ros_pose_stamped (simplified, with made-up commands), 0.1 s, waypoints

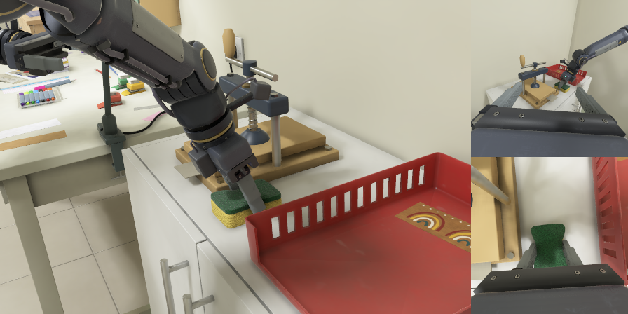R 578 -138 27, 36 0 -93, 0 -100 0, 51. L 426 198 211, 64 -76 -7, -77 -64 -1, 110. Camera 287 -719 396, 39 82 -42, 89 -46 -7
right_pose: {position: {x: 0.5777, y: -0.1380, z: 0.0266}, orientation: {x: 0.983, y: -0.002, z: 0.181, w: 0.001}}
right_gripper: {position: 0.0514}
left_pose: {position: {x: 0.4256, y: 0.1978, z: 0.2105}, orientation: {x: 0.661, y: -0.313, z: 0.620, w: 0.283}}
left_gripper: {position: 0.1100}

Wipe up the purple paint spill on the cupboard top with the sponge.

right_pose: {position: {x: 0.5927, y: -0.1384, z: 0.0250}, orientation: {x: 0.984, y: -0.005, z: 0.179, w: 0.002}}
right_gripper: {position: 0.0500}
left_pose: {position: {x: 0.4256, y: 0.1981, z: 0.2105}, orientation: {x: 0.661, y: -0.313, z: 0.620, w: 0.283}}
